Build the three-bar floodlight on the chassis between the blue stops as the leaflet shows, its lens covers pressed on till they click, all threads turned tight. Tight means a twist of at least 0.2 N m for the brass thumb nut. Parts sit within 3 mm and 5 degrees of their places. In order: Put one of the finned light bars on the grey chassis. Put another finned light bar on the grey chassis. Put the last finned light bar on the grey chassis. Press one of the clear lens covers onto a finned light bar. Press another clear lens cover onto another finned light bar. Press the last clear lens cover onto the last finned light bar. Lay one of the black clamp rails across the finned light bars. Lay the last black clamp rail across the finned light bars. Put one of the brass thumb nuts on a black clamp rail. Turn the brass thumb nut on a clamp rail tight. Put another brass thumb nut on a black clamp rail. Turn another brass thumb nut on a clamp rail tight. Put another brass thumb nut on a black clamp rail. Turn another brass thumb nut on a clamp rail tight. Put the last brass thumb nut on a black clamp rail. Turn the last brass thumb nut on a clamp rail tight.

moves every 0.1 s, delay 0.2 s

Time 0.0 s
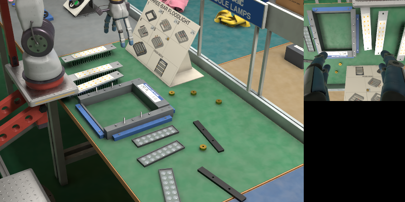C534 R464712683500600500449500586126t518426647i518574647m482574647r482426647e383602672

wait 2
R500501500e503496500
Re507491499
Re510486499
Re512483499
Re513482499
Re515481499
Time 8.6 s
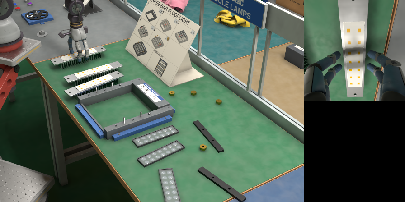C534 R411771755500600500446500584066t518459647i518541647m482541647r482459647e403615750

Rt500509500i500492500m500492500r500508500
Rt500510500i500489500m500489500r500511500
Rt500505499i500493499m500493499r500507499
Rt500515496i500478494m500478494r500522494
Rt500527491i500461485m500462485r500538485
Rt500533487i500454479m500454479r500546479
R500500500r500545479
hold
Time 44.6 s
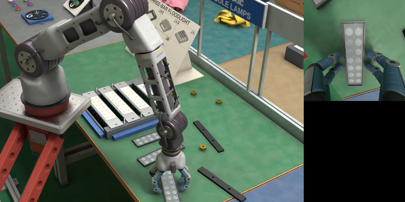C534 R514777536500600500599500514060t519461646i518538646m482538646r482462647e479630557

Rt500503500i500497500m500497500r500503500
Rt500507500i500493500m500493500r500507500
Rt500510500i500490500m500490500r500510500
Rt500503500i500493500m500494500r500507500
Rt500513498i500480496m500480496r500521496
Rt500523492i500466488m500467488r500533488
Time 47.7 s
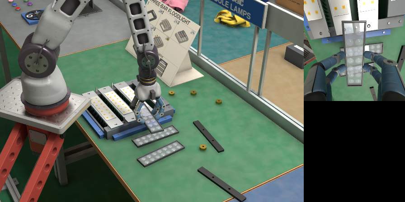C534 R493755611500600499590501544043t519471646i518530646m482530646r482470646e465603608

R482501565501494500500
R483502564501495500500
R484503558
R486505551
R489508541
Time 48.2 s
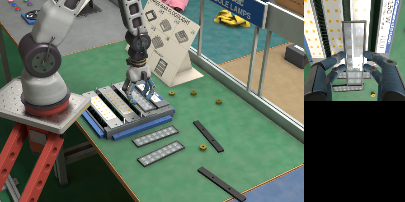C534 R484755643500600499585500552043t519471646i518530646m482530646r482470646e459603630

R493510531
R496511517
R499511507
R500507501
R500503500
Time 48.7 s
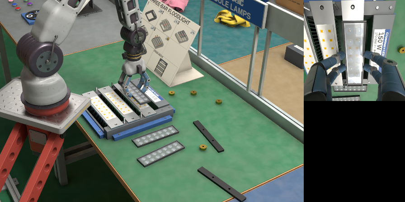C534 R481760656500600500585500552043t519471646i518530646m482530646r482470646e459607640

hold
hold
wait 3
R499501500
R499503500
R498505499
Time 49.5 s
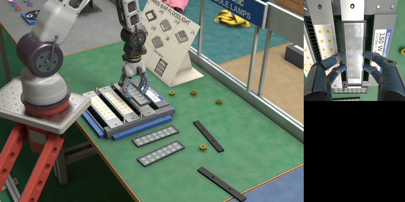C534 R481761656500600500585500552043t519471646i518530646m482530646r482470646e460608641

R498505499500499499500
R498505499
R499505500
R500506500
R500506500
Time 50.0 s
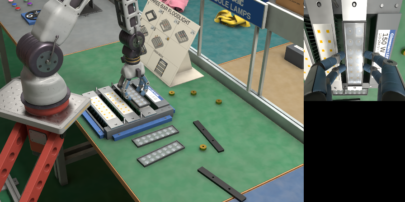C534 R480764655501600500585499553043t519471646i518530646m482530646r482470646e461610642

R500505500
R500505500
R500506500
R500508500
R500510500t499527490i501460483m501461483r501538484
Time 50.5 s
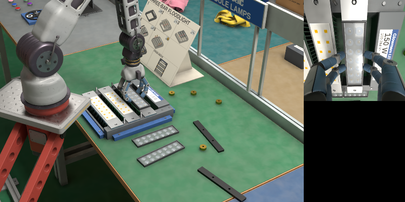C534 R480765656501600500585499553043t519471645i518530646m482530646r482470645e462611643

R500512500
R500513500
R500500500
hold
Rr500539483
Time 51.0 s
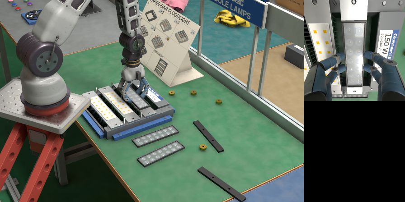C534 R480765656501600500585499553043t518471645i518530645m482530645r482470645e462611643

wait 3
Rt500516495i500476493m500477493r500523493
R499500499t500501500i500497500m500497500r500503500
Rt500499500i500500501m500500501r500500501
R499498500i500500499m500500499r500499500
R500493500t500499500i500500499m500500499
R500487500r500499500
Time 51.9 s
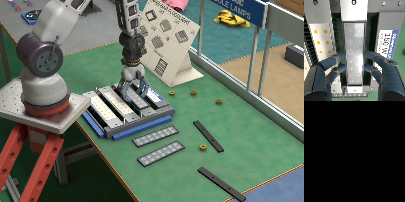C534 R480765656501600500585499553048t518469646i518533646m482532646r482469646e462611643

R500479500t500498500i500501500m500501500r500499500
R500475500i500502501m500502501r500498500
R500477500t500498500m500503501r500498500
R500483500t500498501i500502501r500498501
R500491500
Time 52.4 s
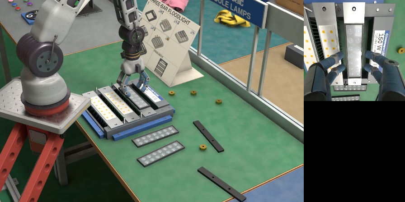C534 R480756656501600500585499553051t518467646i518534646m482533646r482467646e455604638

hold
hold
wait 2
B497496500
B492489500
B485479500
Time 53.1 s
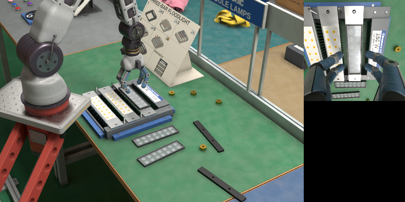C534 R480754656501600500585499553054t518465647i518535647m482534646r482465647e454602636

B479470500
B473462501
B468456501
B464450501
B461446500
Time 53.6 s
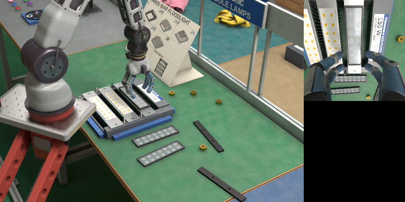C534 R488754642501600500585499553054t518465647i518535647m482534646r482465647e463602620

B459442500
B458441500
B457440501
B457441501
B459442501
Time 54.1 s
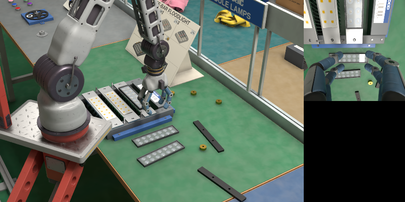C534 R505754612501600500585499553054t518465647i518535647m482534646r482465647e481602590

B461446500
B464451500
B469456500
B474463501
B479471501
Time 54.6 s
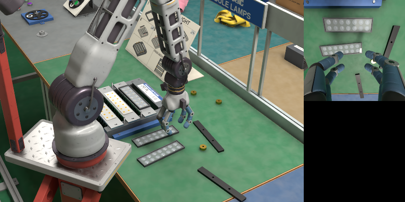C534 R522753583501600500585499553054t518465647i518535647m482534646r482465647e497602562

B485480500
B492488500
hold
hold
hold
